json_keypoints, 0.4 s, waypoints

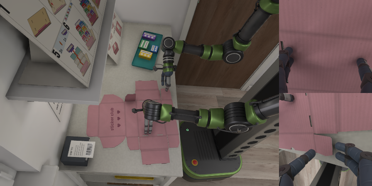R 438 -167 862, 1 36 -93, 0 -93 -36, 40, tips 0 -29 145, 12 28 146, -12 27 147. L 567 20 816, 0 0 -100, 0 -100 0, 126, tips 0 75 146, 12 -74 147, -12 -74 147. Base. Camera 711 508 1823, -10 -55 -83, -99 8 7
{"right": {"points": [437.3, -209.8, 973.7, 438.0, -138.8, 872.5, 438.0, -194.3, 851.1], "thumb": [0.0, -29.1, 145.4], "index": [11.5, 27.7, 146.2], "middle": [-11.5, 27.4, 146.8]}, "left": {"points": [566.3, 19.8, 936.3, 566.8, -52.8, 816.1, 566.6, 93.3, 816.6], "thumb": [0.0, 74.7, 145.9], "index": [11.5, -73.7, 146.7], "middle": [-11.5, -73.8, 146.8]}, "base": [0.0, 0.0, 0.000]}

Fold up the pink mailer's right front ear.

{"right": {"points": [437.9, -214.4, 940.1, 438.5, -136.5, 844.2, 438.5, -190.0, 819.0], "thumb": [0.0, -29.4, 145.6], "index": [11.5, 27.8, 146.2], "middle": [-11.5, 27.8, 146.8]}, "left": {"points": [564.9, 21.8, 924.6, 565.0, -46.6, 804.6, 564.5, 90.2, 804.6], "thumb": [0.0, 70.3, 146.5], "index": [11.5, -69.4, 148.5], "middle": [-11.5, -67.5, 149.4]}, "base": [-0.3, -0.6, 0.000]}
